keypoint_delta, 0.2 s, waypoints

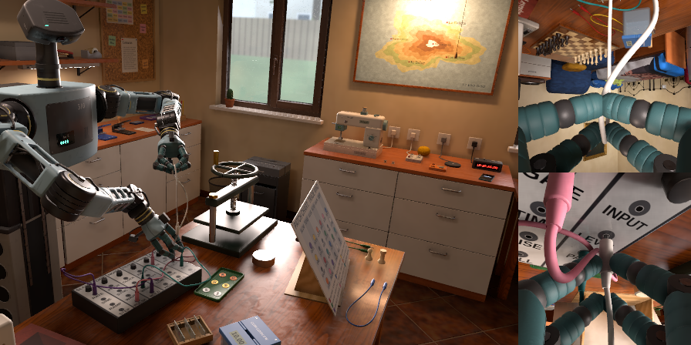R -225 654 1203, 64 77 2, -3 -1 100, 4, tips 18 -9 130, 19 11 131, -19 4 132, -19 -7 132. L -233 394 1212, 24 50 -83, 96 0 28, 0, tips 19 4 110, 19 -6 110, -19 -6 129, -19 7 129. Base. Camera 1509, 2 30 95, 100 -6 0

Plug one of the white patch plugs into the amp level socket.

R501491500500500477499500520t501487501i500509500m500516499r500487499 L500500500501500500501500500t500486487i500521477m500504499r500496498 B500500500
